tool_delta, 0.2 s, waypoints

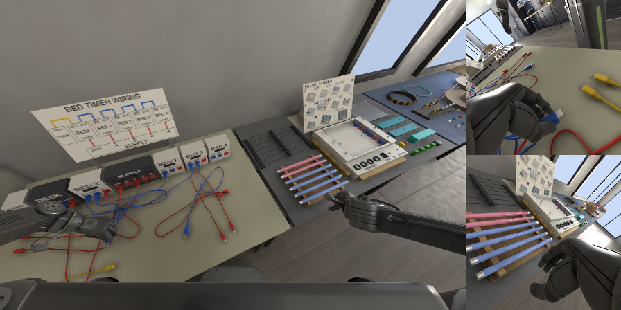R 380 572 230, -9 99 10, 71 0 71, 27, tips 13 19 104, 17 59 105, 3 59 105, -11 59 102, -23 62 91. L -477 659 136, 1 99 -14, -99 0 -13, 10, tips 15 -27 104, 22 -49 106, 4 -50 106, -10 -45 103, -24 -43 92. Base. Head 0 50. Camera 705, 0 77 64, 100 0 0

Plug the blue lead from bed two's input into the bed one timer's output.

R500500500500500500501t500500500i500501500m500500500r500500500l500499500 L494482496504499473490t502470486i494518492m500511495r501504498l500500500 B500500500 E500500
